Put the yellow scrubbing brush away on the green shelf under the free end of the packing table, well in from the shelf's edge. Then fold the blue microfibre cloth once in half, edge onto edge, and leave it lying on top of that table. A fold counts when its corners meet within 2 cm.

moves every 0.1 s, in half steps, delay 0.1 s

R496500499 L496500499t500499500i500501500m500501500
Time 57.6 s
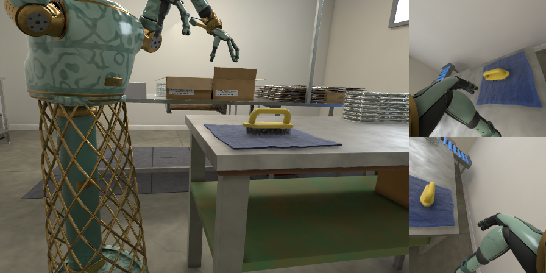C512 R477471416500600500582500443081t513490603i518589604m503590605e419418389 L515480494500600500418500557080t513510603i518411604m503411605e467414471

L506504487499504496500t500491501i500509501m500509500
L517510467496510491500t500488501i500514501m500512500
L528516452493514488500t500486500i500513500m500512500
L535520441492516485500t500489500i500510500m500512500
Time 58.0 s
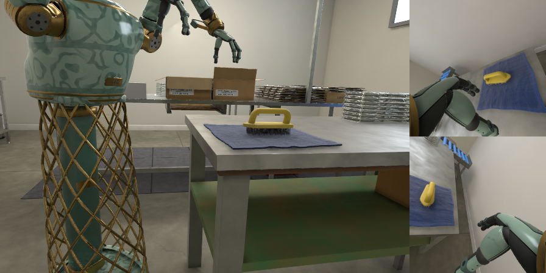C512 R477471416500600500582500443081t513490603i518589604m503590605e419418389 L519482489504600498421505561066t513500605i518423605m504420605e468415471

L541522433491520481500t500496500i500502500m500502500
L545524427487522480500t500490500i500506500m500504500
L547526428485522479500t500496500i500501500m500501500
L546528430483524479500t500493500i500504500m500503500
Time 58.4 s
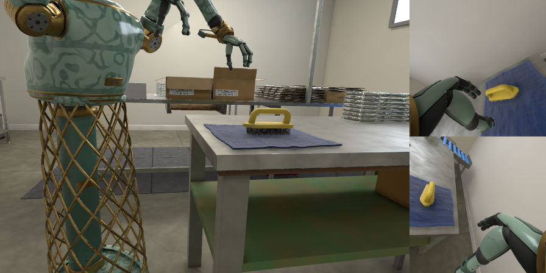C512 R477471416500600500582500443081t513490603i518589604m503590605e419418389 L529487473516598488432519571048t513490604i518430605m504427605e472417471

L544528431482524481500t500502500i500499500m500502500
L543526435480524482500t500503500
L541526441480524484500i500499500
L540528447479524486500
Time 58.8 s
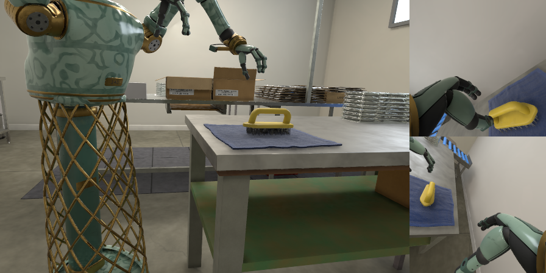C512 R477471416500600500582500443081t513490603i518589604m503590605e418418389 L540493458525593472450537578047t513490604i518430605m504430605e483423473

L536528452478524488500
L534528460478524490500
L529528469477524492500
L525528476477526492500
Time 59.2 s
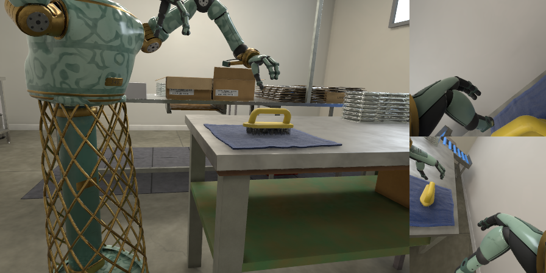C512 R477471416500600500582500443081t513490603i518589604m503590605e418418389 L549501447524583450470555578048t513491604i518430605m504430605e497440478

L518526486477526494500
L513524497478524498500
L507520506481520501500
L499516512487516501500
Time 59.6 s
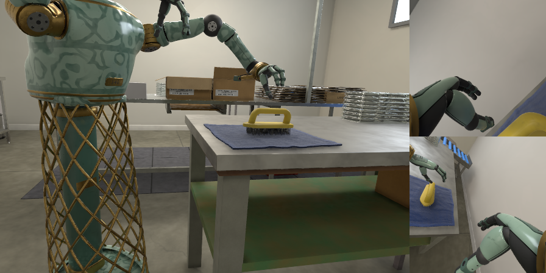C512 R477471416500600500582500443081t513490603i518589604m503590605e418418389 L553506445515573434485568572048t513491604i518430605m504430605e503458484

L493508509492510500500
L493502502
hold
hold
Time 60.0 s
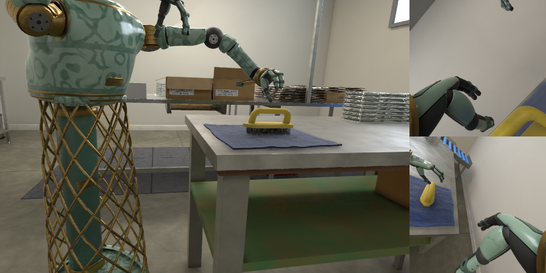C512 R477471416500600500582500443081t513490603i518589604m503590605e418418389 L553507446512571430488571570048t513491604i518430605m504430605e504463486

hold
hold
L494498500
L490496499
L490496499
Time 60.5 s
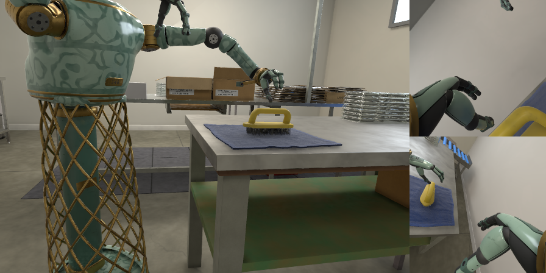C512 R477471416500600500582500443081t513490603i518589604m503590605e418418389 L553507446512571430488571570048t513491604i518430605m504430605e504462485

hold
hold
L494516500t500497500i500502500m500503500
L494534500500502500500t500495500i500505500m500505500
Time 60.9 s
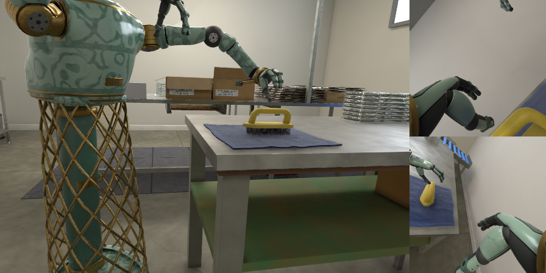C512 R477471416500600500582500443081t513490603i518589604m503590605e418418389 L552509446512571431488570570047t513490604i518431605m504430605e504463485

L496542501t500495500i500505500m500505500
L496546501t500495500i500505500m500505500
L494540498t500496500i500505500m500505500
L492530498t500501500i500505500m500505500
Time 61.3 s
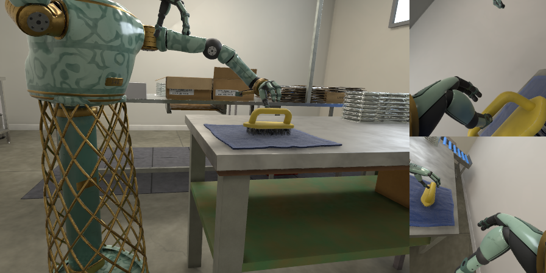C512 R477471416500600500582500443081t513490603i518589604m503590605e418418389 L553518446511571430489571570035t513485604i518437605m504437605e503475487

R496500499 L492516500i500505500m500505500
Li500505500m500505500
Li500505500m500505500
Li500505500m500505500
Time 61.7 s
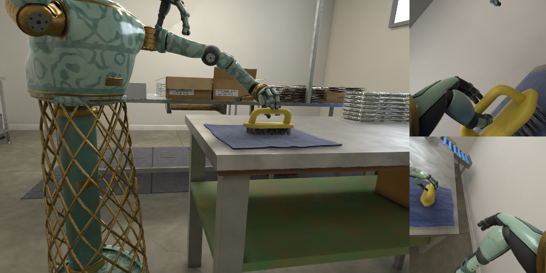C512 R477471416500600500582500443081t513490603i518589604m503590605e418418389 L553521446511571430489571570030t513486604i518443605m504443605e503478487

Li500505500m500505500
Li500506500m500506500
Lt500498500i500501500m500501500
Lt500494500i500503499m500501499
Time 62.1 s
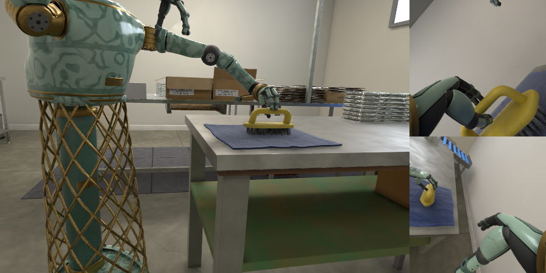C512 R477471416500600500582500443081t513490603i518589604m503590605e418418389 L553521446511571430489571570026t513486604i518448606m504448606e503478487

Lt500489499i500505498m500502498
Lt501486497i500508497m500504498
hold
Lt501489497i499510497m500506498
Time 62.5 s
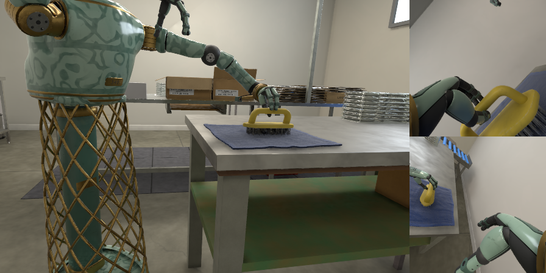C512 R477471416500600500582500443081t513490603i518589604m503590605e418418389 L553521446511571430489571570018t513479604i518449605m504448605e503478487

hold
hold
Lm500505499
L492496498
